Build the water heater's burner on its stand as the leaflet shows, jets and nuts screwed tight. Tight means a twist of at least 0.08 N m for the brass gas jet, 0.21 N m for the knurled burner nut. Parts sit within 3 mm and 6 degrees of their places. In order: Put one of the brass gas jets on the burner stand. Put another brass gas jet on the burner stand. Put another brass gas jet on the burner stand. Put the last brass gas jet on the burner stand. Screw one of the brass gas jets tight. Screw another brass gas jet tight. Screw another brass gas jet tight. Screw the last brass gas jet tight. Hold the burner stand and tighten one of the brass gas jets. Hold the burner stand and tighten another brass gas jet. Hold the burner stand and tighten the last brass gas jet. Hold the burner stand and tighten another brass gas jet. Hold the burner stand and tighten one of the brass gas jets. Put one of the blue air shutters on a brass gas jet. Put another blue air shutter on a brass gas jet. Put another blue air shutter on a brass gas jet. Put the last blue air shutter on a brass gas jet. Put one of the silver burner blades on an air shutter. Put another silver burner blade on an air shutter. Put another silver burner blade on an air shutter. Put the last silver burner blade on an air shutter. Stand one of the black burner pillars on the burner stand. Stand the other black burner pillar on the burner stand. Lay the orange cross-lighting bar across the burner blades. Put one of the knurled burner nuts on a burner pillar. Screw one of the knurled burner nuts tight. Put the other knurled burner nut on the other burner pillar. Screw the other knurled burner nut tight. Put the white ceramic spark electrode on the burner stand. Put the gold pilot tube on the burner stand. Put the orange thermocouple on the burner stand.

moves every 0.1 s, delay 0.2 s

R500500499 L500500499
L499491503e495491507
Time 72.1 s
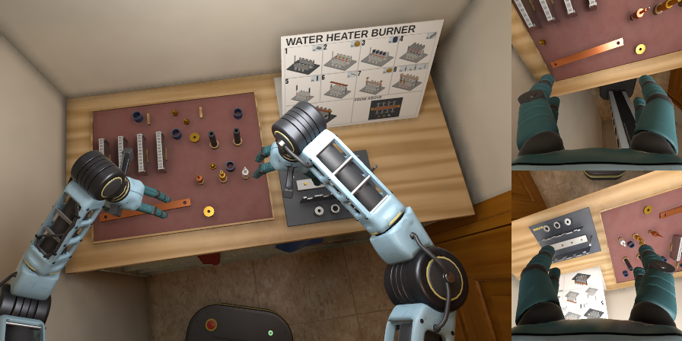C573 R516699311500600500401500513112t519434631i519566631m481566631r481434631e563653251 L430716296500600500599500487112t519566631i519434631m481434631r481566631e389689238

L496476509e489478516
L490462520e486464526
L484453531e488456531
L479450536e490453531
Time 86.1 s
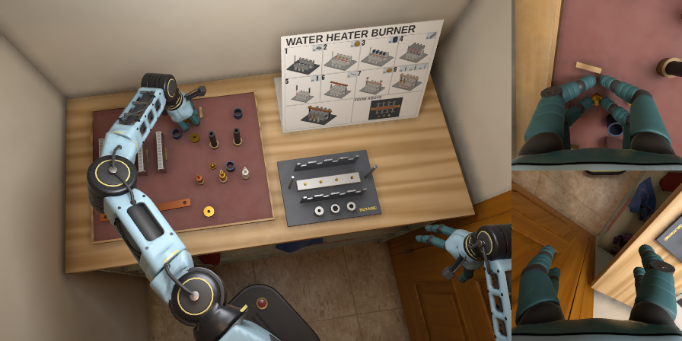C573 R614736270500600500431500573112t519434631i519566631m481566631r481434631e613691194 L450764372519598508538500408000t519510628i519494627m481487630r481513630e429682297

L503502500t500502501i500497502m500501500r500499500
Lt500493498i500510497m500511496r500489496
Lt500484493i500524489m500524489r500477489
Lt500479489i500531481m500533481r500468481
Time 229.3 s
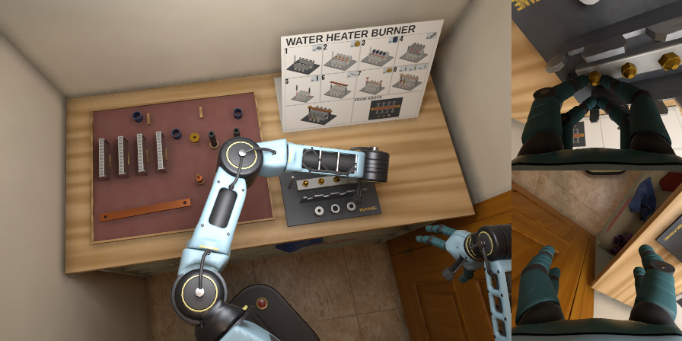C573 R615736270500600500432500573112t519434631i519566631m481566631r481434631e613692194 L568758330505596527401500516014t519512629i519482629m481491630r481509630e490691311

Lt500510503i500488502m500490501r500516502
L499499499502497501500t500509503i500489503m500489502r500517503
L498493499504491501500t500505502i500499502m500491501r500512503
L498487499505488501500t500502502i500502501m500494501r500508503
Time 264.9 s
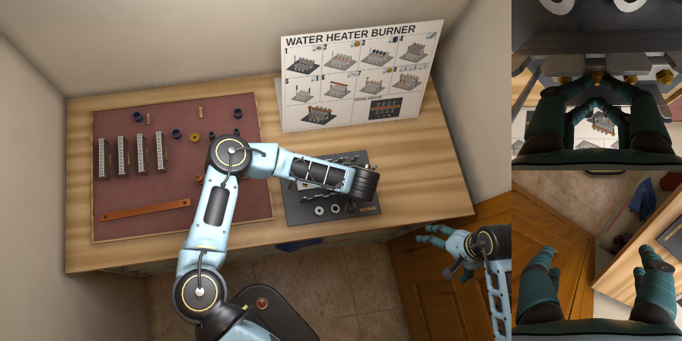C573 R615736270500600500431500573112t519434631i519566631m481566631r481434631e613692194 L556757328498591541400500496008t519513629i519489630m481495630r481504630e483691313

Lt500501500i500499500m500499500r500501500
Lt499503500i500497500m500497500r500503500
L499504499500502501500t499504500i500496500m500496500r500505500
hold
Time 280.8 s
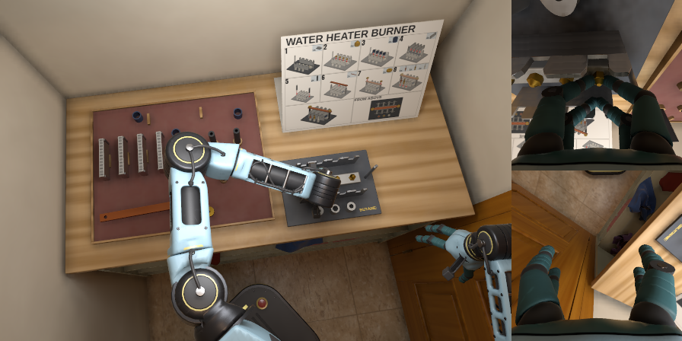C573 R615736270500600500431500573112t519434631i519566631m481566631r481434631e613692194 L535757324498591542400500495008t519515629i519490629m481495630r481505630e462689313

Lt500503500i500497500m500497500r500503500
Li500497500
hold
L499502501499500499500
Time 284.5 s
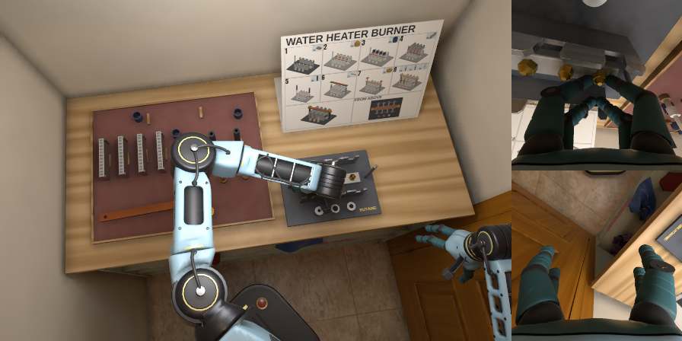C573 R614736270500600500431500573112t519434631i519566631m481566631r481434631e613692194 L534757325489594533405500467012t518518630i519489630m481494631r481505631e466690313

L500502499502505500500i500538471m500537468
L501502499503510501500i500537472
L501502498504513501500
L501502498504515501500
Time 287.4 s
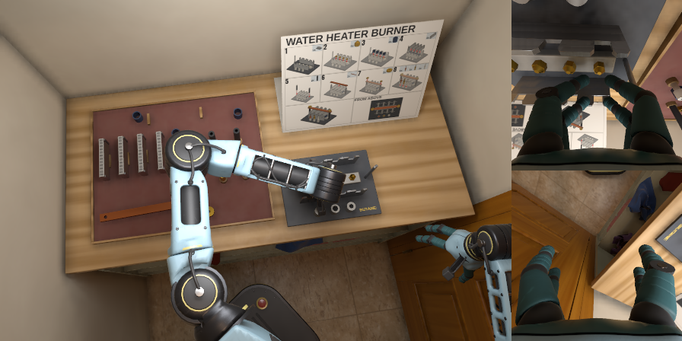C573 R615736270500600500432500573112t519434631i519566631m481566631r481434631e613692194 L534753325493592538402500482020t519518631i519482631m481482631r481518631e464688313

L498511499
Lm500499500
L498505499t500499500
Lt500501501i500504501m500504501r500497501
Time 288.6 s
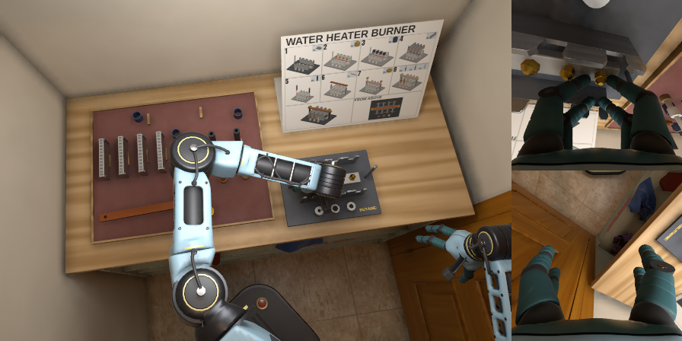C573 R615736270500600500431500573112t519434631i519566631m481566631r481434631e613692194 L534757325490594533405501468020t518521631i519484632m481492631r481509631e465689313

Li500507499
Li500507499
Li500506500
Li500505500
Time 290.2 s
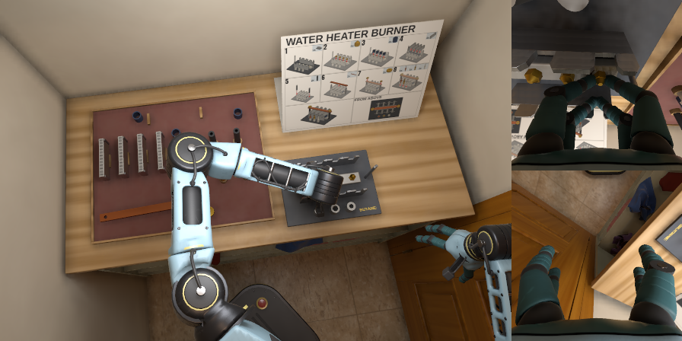C573 R615736270500600500431500573112t519434631i519566631m481566631r481434631e613692194 L535757325495592539401501485008t519517629i519492630m481496631r481505631e464689313

L499503498503512501500t500493498i500512495m500513494r500487494
L499503498t500501500i500499500m500499500r500501500
Lt500503500i500497500m500497500r500503500
Lt500504500i500497500m500497500r500503500
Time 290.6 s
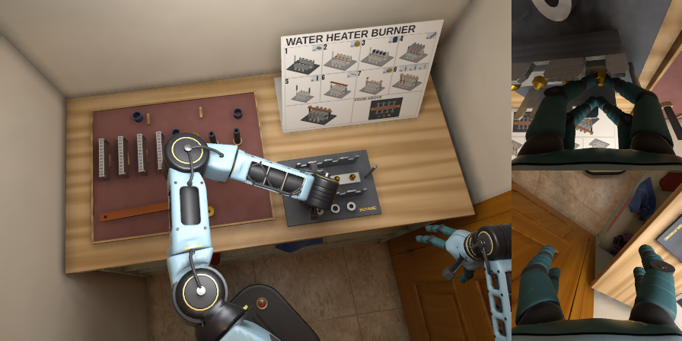C573 R615736270500600500432500573112t519434631i519566631m481566631r481434631e613692194 L535757324501590543400501500009t520518629i519492630m481495632r481506632e462689313

Li500497500m500498499r500502499
hold
hold
L498502501499500500500t499503501i500497501
L497498501498495500500t499504501i500497501e502495501
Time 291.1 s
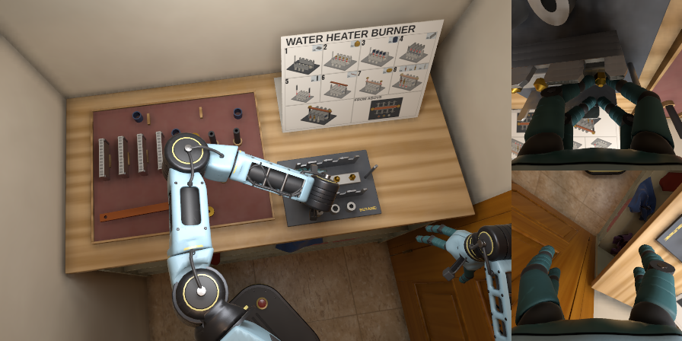C573 R615736270500600500432500573112t519434631i519566631m481566631r481434631e613692194 L536757324501590543400500501013t520519629i519490629m481491631r481509631e462689313

L497492501497490500500
L497486502497487499500i500497501
L497482501497487499500t500503500i500499500
L498486500i500501500
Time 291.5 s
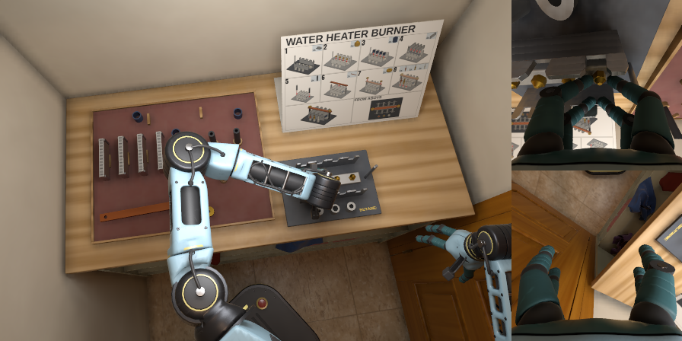C573 R615737270500600500431500573112t519434631i519566631m481566631r481434631e613692194 L535755324497591541400500492019t519522630i519487630m481491631r481509631e463688313

Lt501500500
L500498499t500497500i500496500m500490500r500510500
Lt500495501i500495501
Lt499495501i500495501r500507500
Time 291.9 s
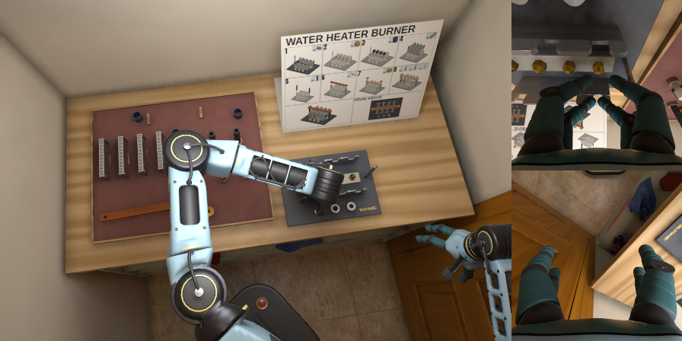C573 R614736270500600500431500573112t519434631i519566631m481566631r481434631e613692194 L534752325495592539401501485020t519523630i519488630m481491631r481510631e463687313

Lr500503500
L500504499499498500500t500499501
L500510500499495501500i500499500
L499515500497490501500i500499500
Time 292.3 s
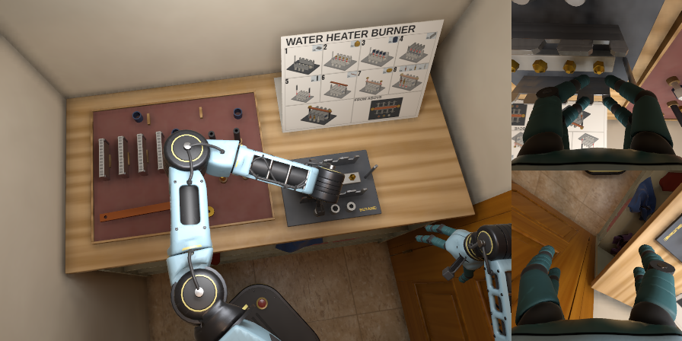C573 R615736270500600500431500573112t519434631i519566631m481566631r481434631e613692194 L534752324494592539401501484019t518518631i519482631m481482631r481518631e463687313

L498517500496485500500
L497514500496485499500
L498510500
L498507499
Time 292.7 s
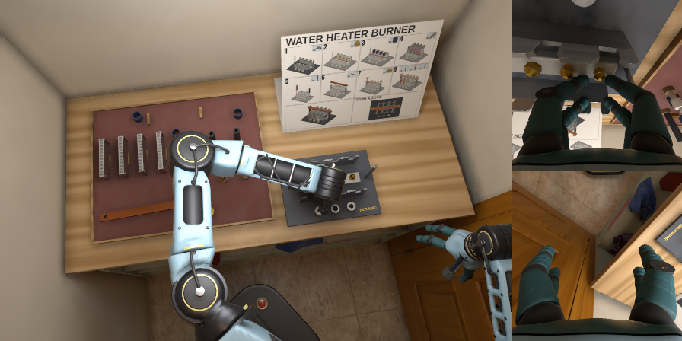C573 R615736270500600500432500573112t519434631i519566631m481566631r481434631e613692194 L534756325490593535404499473020t519519631i519482631m481481631r481518631e465688313

L498505499
Li500505500m500504501r500495500
hold
Lm500504500r500495500
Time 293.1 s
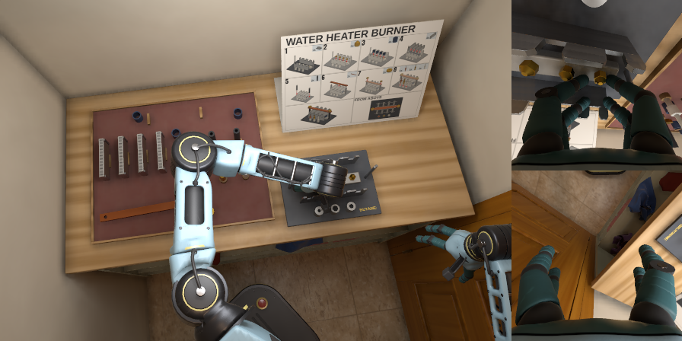C573 R615736270500600500432500573112t519434631i519566631m481566631r481434631e613692194 L534757325488594532405499468021t519519631i519482631m481483631r481516631e466689313

L499504499501499500500i500505500m500505500r500495500
Li500505500m500506500r500495500
Lr500495500
Li500505500m500505500r500495500
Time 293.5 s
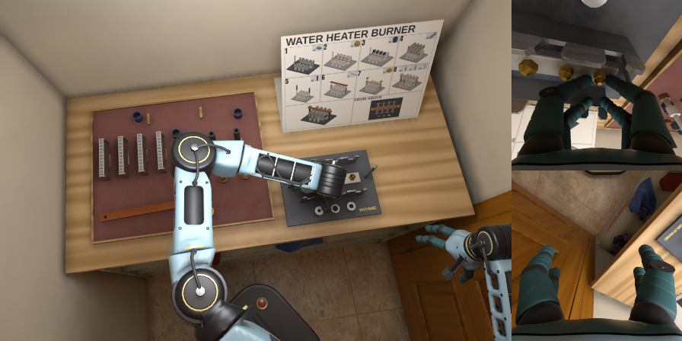C573 R614736270500600500431500573112t519434631i519566631m481566631r481434631e613692194 L534757325488594532406500467015t518519631i519487631m481488631r481510631e466689313

Li500505500m500506500r500495500
hold
Lt500488496i500515493m500516492r500485492
Lt500477489i500530480m500530478r500470478
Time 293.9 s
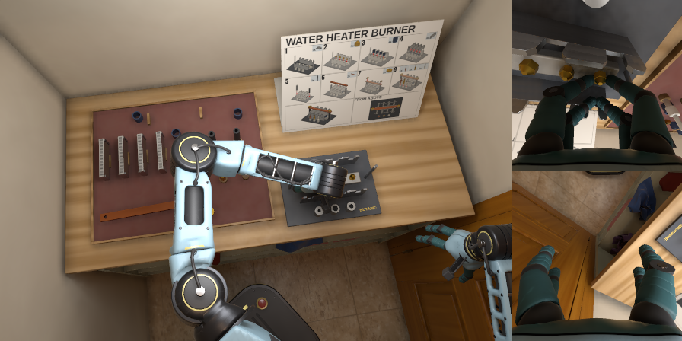C573 R615736270500600500431500573112t519434631i519566631m481566631r481434631e613692194 L534757325488594532406500467013t518519631i519490631m481493632r481506632e466689313

Lt500469482i500539468m500539465r500461465
L499503500501501500500t500471483i500538469m500538466r500462466
L499503499502505501500t501471484m500538467r500462467
L500503499503510501500
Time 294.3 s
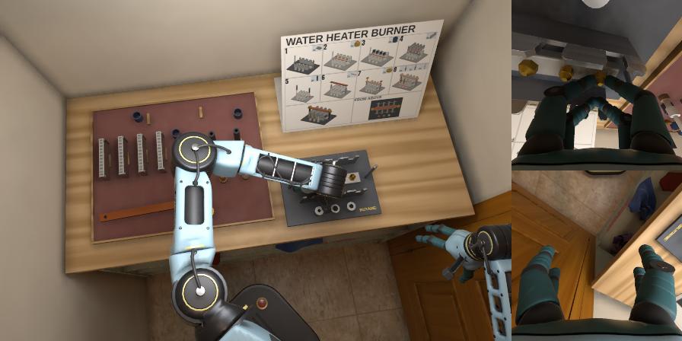C573 R615736270500600500431500573112t519434631i519566631m481566631r481434631e613692194 L534757325489594533406500467008t518517630i519492630m481495631r481504630e466689313

L500503499503513501500
L501503499504515501500
L501503498504516501500
L501503498504516501500
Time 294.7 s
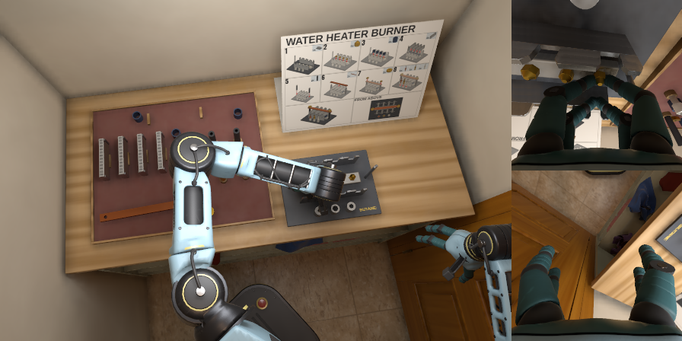C573 R615736270500600500432500573112t519434631i519566631m481566631r481434631e613692194 L534757325492593537402500479008t519516630i519492630m481495631r481504630e465689313

L501503498504516501500
L501503498504515501500t499478490i500531479m500531477r500469477
L500503498503512500500t499492497i500512494m500512494r500488494
L500503498502507500500t500501500i500499500m500499500r500501500
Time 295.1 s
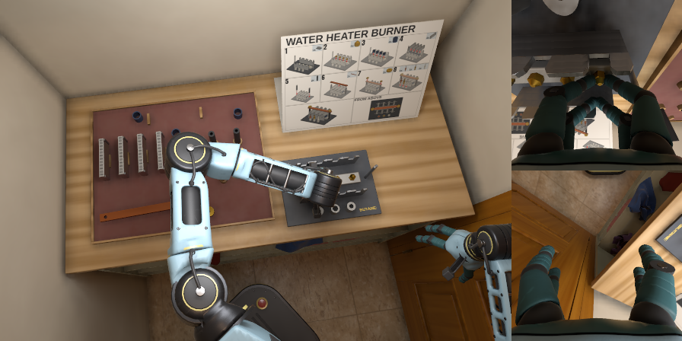C573 R614736270500600500431500573112t519434631i519566631m481566631r481434631e613692194 L535757325498591541400500495008t520516630i519492630m481495631r481504630e463689313

Lt500503500i500497500m500497500r500503500
Lt500504500i500496500m500497500r500504500
hold
hold
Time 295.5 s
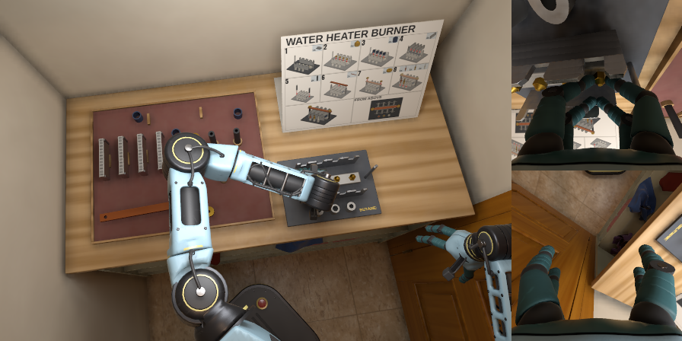C573 R615736270500600500432500573112t519434631i519566631m481566631r481434631e613692194 L535757324500590543400500501013t520519629i519489630m481491631r481508631e462689313

Lt500503501i500497501
L499502501500500500500
L498497501499495500500t500504501i500496501
L498492502497490500500
L498486502497487499500
L498482501497487499500t500502500i500500501
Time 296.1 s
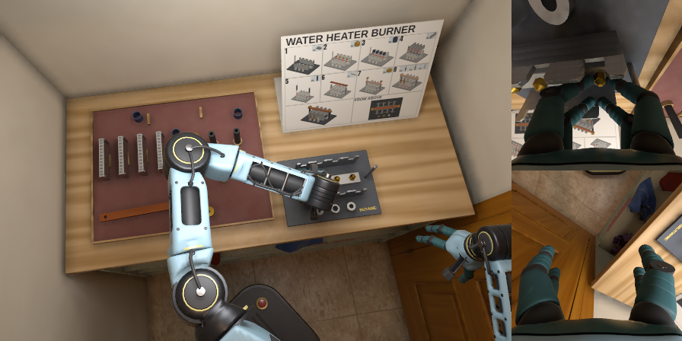C573 R615736270500600500432500573112t519434631i519566631m481566631r481434631e613692194 L535757324499591542400499498017t520521630i519487630m481491631r481509631e463689313

L498486499498491500500i500501500
Lt500498500i500497500m500491500r500508500
Lt499495501i500496500r500509500
hold
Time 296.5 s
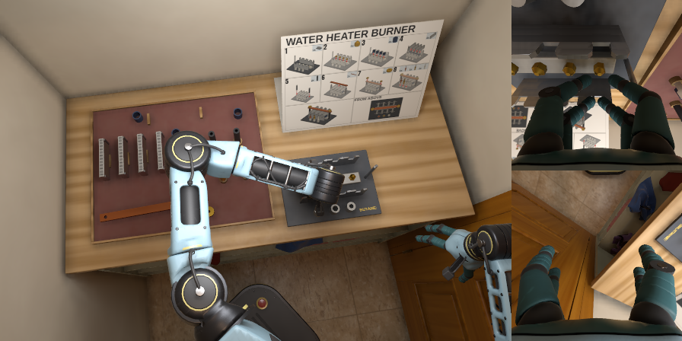C573 R614736270500600500431500573112t519434631i519566631m481566631r481434631e613692194 L534752325494592539401500485021t520523630i519486631m481490631r481510631e463688313

hold
hold
L499507500499497499500e503500500
L499514500499494499500e504502500
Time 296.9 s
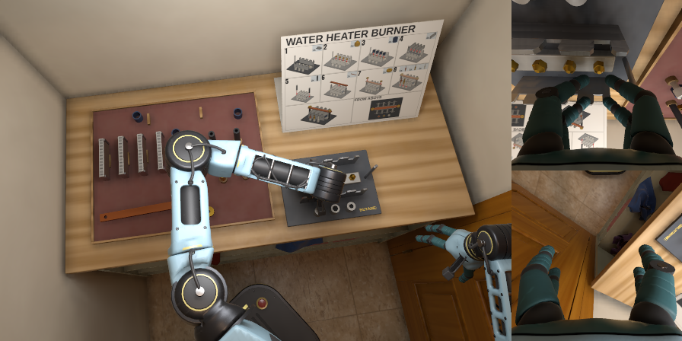C573 R615736270500600500431500573112t519434631i519566631m481566631r481434631e613692194 L534752325493592538401499484020t519518631i519482631m481482631r481518631e464688313

L498517500497488498500e507504500
L497516500497485499500e508505500
L498512499497487499500
L498509499
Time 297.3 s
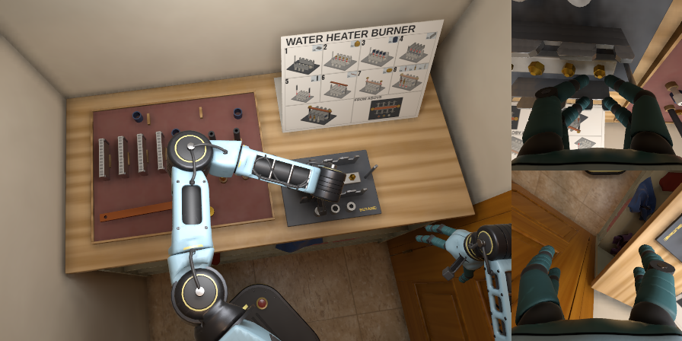C573 R615736270500600500432500573112t519434631i519566631m481566631r481434631e613692194 L534755325491593536403500476020t519518631i519482631m481482631r481518631e465689313

hold
Lt500499500r500502501
Li500504501m500504501r500496501
hold
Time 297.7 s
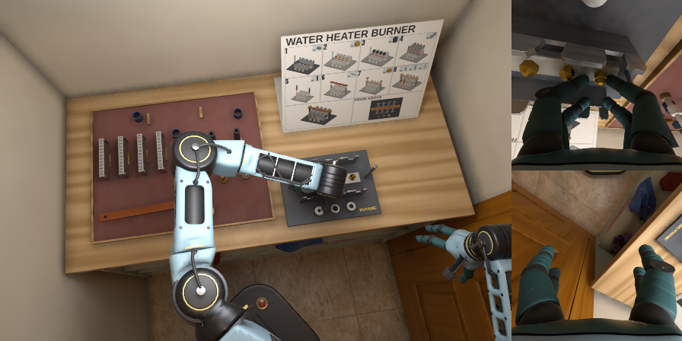C573 R615736270500600500432500573112t519434631i519566631m481566631r481434631e613692194 L534757325489594533405499469021t518519631i519482631m481483631r481516631e466689313

Li500504500m500505500r500495500
Li500506500m500506500r500494500
Lm500506500r500494500
Li500506500m500505500r500494500
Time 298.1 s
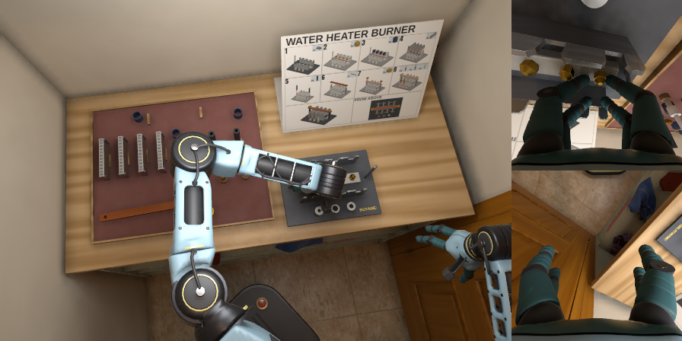C573 R615736270500600500431500573112t519434631i519566631m481566631r481434631e613692194 L534757325489594533405500468020t518519631i519483631m481487631r481512631e466689313

Li500506500m500506500r500495500
Li500506500
Li500506500
Li500506500
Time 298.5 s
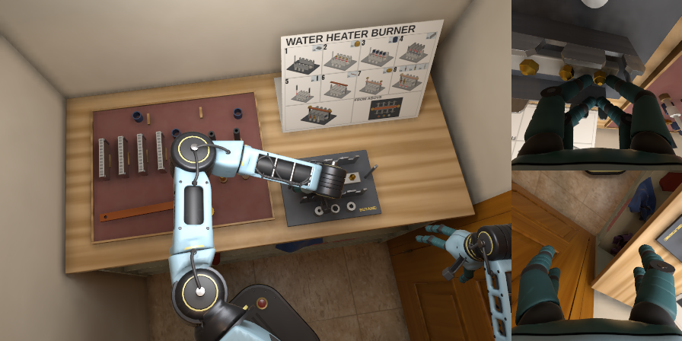C573 R615736270500600500431500573112t519434631i519566631m481566631r481434631e613692194 L534757325489594533405501468015t518519631i519488631m481493632r481507632e466689313

Lt500494498i500508496m500510495r500490495
Lt500482493i500524486m500526484r500473484
Lt500472486i500537473m500538470r500461470
Lt501470484i500540468m500541465r500459464
Lt501471484
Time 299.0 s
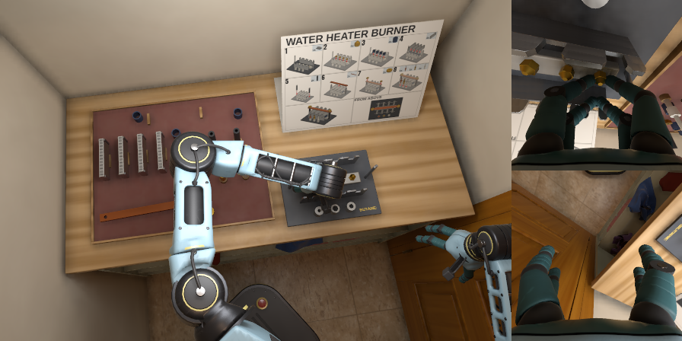C573 R615736270500600500431500573112t519434631i519566631m481566631r481434631e613692194 L534757325489594533405501468010t518518631i519491631m481495631r481505631e466689313

L499503499501505501500
L500503499503509501500m500540465
L500503498504513501500
L501503498504515501500
L501503498504516501500
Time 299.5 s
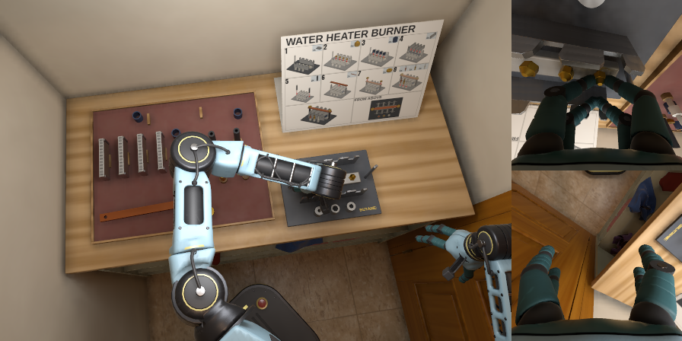C573 R615736270500600500431500573112t519434631i519566631m481566631r481434631e613692194 L534757325491593535404501473008t519516630i519492630m481495631r481504631e465689313

L501503498504516501500
L501503498504516501500
L500503498504515501500t499479490i500532479m500533476r500467476
L500503498503511501500t499493498i500512495m500513494r500487494
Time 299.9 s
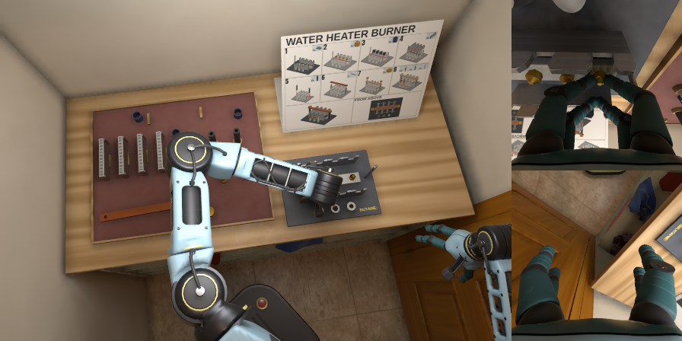C573 R614736270500600500431500573112t519434631i519566631m481566631r481434631e613692194 L535757325496592540401501487008t519516630i519492630m481495631r481504631e464689313

Lt500501500i500499500m500499500r500501500
L499504499500504500500t500503500i500497500m500497500r500503500
Lt500504500i500495500m500496499r500504499
Lm500497499r500503499
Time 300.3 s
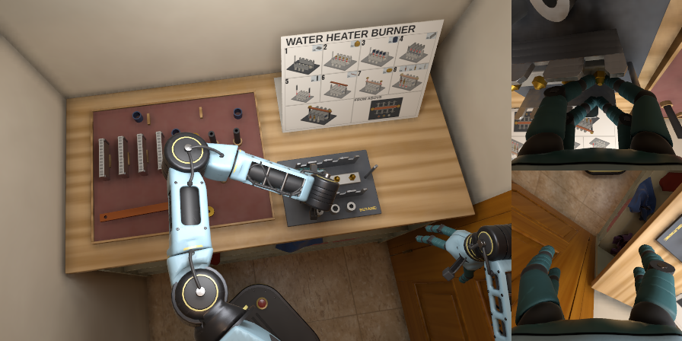C573 R615736270500600500432500573112t519434631i519566631m481566631r481434631e613692194 L535757324500590543400500500011t520518630i519490631m481493632r481506632e462689313

L498503500500501500500t500504500
Li500496501
L498502501500500500500t500504501i500496501
L498498501499495500500t500504501i500495501
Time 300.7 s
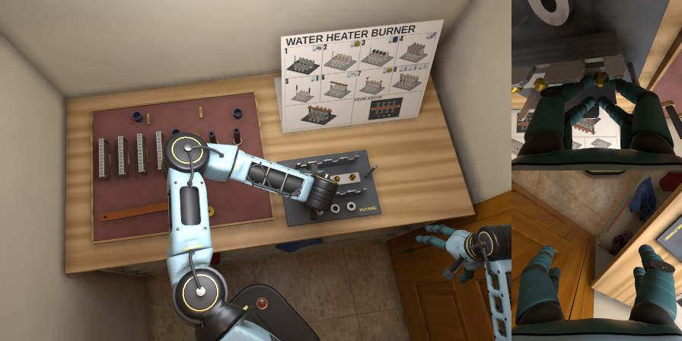C573 R615736270500600500432500573112t519434631i519566631m481566631r481434631e613692194 L535757324501590543400500501015t519520629i519489630m481490631r481510631e462689313

L497492502497490500500t500505501i500495501
L498486502497487500500i500496501
L498482501497487500500i500500501
L498486500498491500500i500501500
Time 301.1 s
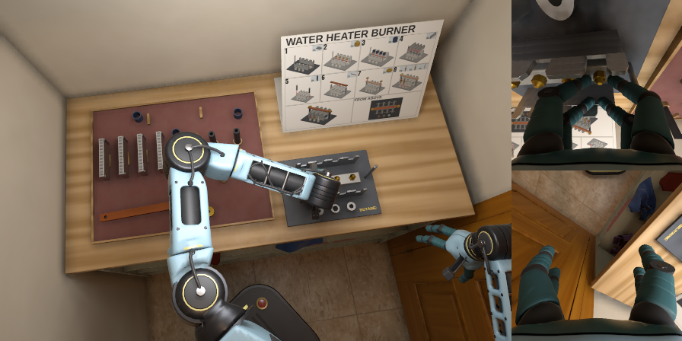C573 R615737270500600500431500573112t519434631i519566631m481566631r481434631e613692194 L535755324497591541400500492022t519523630i519484631m481490631r481510631e463688313

Lt500498500i500498500m500492500r500508500
Lt500495500r500509500
Lt499494501
hold
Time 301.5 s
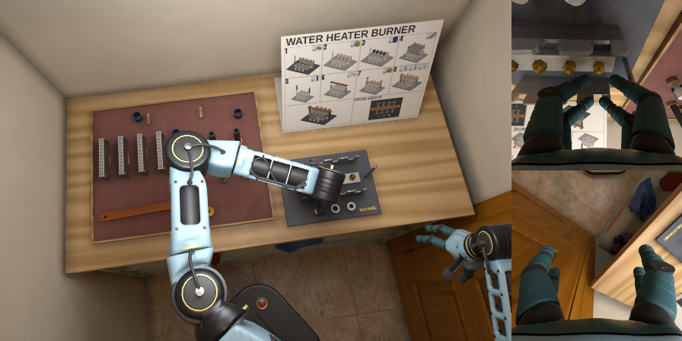C573 R615736270500600500431500573112t519434631i519566631m481566631r481434631e613692194 L534752325494592539401500484023t519523630i519484631m481486631r481513631e463687313

Li500499500
hold
L500501499r500499500
L499507499498496499500
L498514499495491499500
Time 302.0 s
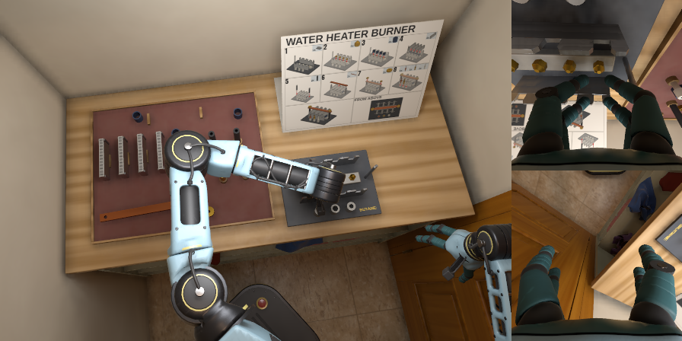C573 R615736270500600500432500573112t519434631i519566631m481566631r481434631e613692194 L534752325494592539401500484020t518518631i519482631m481482631r481519631e463687313

L496518500492483498500
L496517500490478497500e503504500
L496513500492482497500e502502500
L498509499495489498500t500495500i500505500m500504500r500495500e501501500
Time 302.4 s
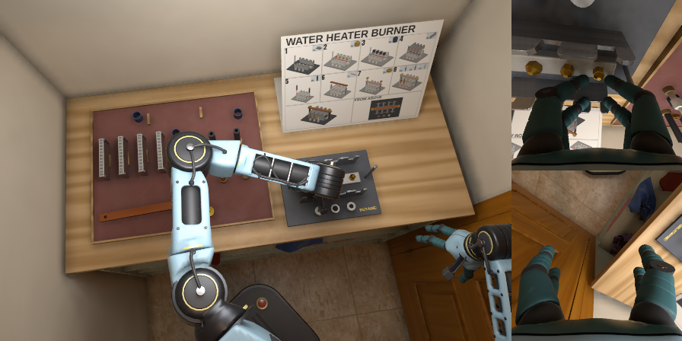C573 R615736270500600500432500573112t519434631i519566631m481566631r481434631e613692194 L534756325490595531405500470020t518518631i519482631m481482631r481517631e464689313

Lt500499500
L498504499m500503501r500496500
Li500505500m500504500r500496500
Lm500504500r500496500
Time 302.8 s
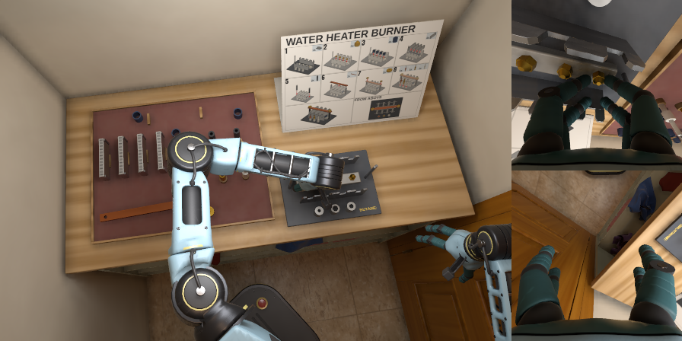C573 R614736270500600500431500573112t519434631i519566631m481566631r481434631e613692194 L533758325489596525408500461015t518517631i519486631m481485631r481512631e464689313

Li500504500m500505500r500496500
Li500499500m500504500r500496500
Lm500504500r500496500
Lm500505500
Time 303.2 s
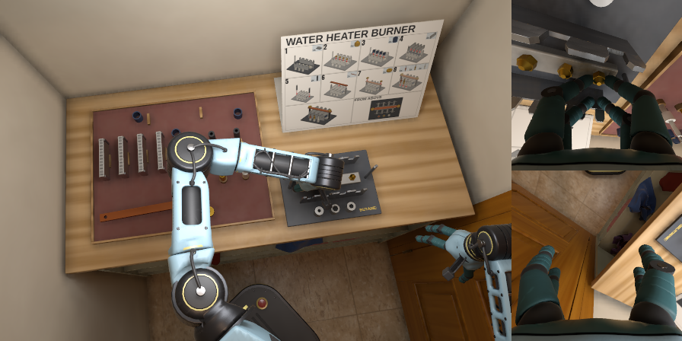C573 R615736270500600500431500573112t519434631i519566631m481566631r481434631e613692194 L533758325490596525408500461014t518518631i519488631m481490631r481508631e464689313

hold
Lt501490496i500516493m500515492r500485492
Lt501479490i500531482m500529480r500469479
L500503499501501500500t501471484i500540470m500538467r500461466
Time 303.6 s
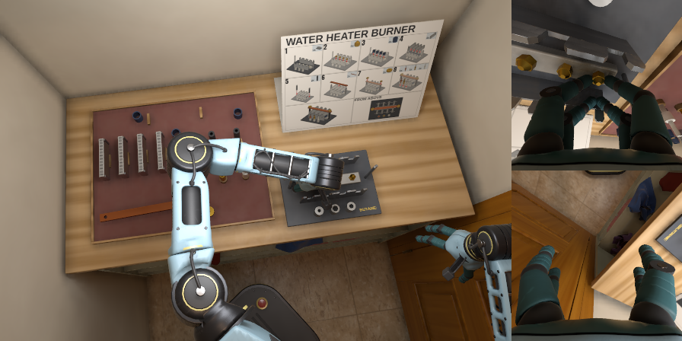C573 R614736270500600500431500573112t519434631i519566631m481566631r481434631e613692194 L533758325489596525408500461014t518517631i519487631m481493631r481506631e464689313

L500503499503506501500
L501502499505511502500t500473485
L501502499507516502500
L502502499509518502500
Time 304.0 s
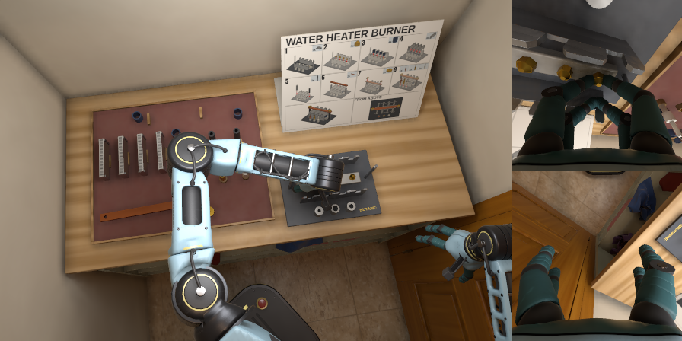C573 R615736270500600500431500573112t519434631i519566631m481566631r481434631e613692194 L533758324490596527407500463008t519514629i519490630m481495630r481504630e464689313

L502501498510519502500
L502501498512519502500
L502502497512519502500
L502502496512519501500
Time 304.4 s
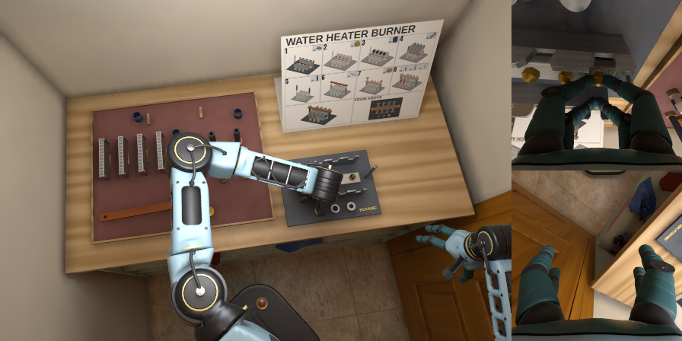C573 R614736270500600500431500573112t519434631i519566631m481566631r481434631e613692194 L534757324494592539401501484008t519514629i519490630m481495630r481504630e464689313

L501502496511519500500
L501502496510517500500t499480490i501531480m500530478r500469477
L501502497507513500500t499493497i500512495m500511494r500488494
Lt500501500i500499500m500499500r500501500
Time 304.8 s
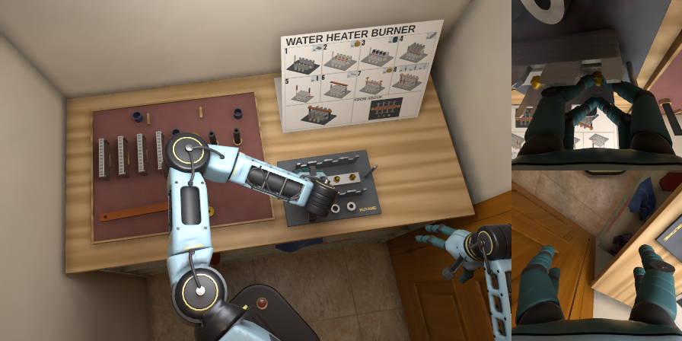C573 R614736270500600500431500573112t519434631i519566631m481566631r481434631e613692194 L535757324503586550400501504008t520514629i519490630m481495630r481504630e462689312

Lt500503500i500497500m500497500r500503500
Lt500503500i500496500r500503500
L499503501
L498502501500499500500m500499500
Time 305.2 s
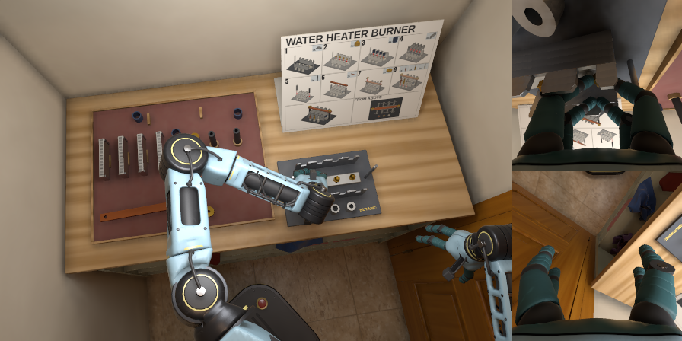C573 R615736270500600500432500573112t519434631i519566631m481566631r481434631e613692194 L535757323505585553401500510012t519517629i519488629m481492630r481507631e461689312

L498498502495492500500i500497501
L497492503490484500500e506493502
L498486504487481500500t500502501i500497501
L498482503487482499500i500499500
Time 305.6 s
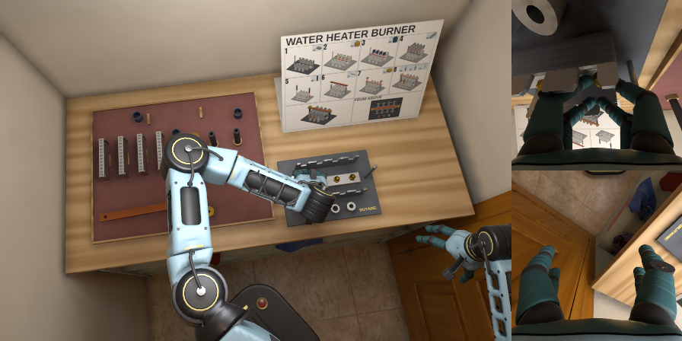C573 R615736270500600500432500573112t519434631i519566631m481566631r481434631e613692194 L535757323503586551400500505015t519518629i519486630m481491630r481508631e461690312

L499486501491488499500t500500501m500496500r500504500
Lt500498500i500499500m500492500r500509500
Lt499498501i500498501
Lm500495501
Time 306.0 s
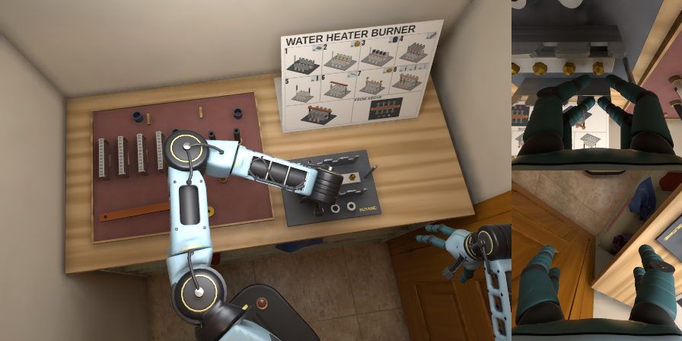C573 R615736270500600500431500573112t519434631i519566631m481566631r481434631e613692194 L534752324495592539401501486017t519518630i519485630m481488630r481512631e463687313

Lt499500501i500498501m500497501
L499500499r500502500
L505499500m500499500
L517496502501500501500
L527497503502500501500
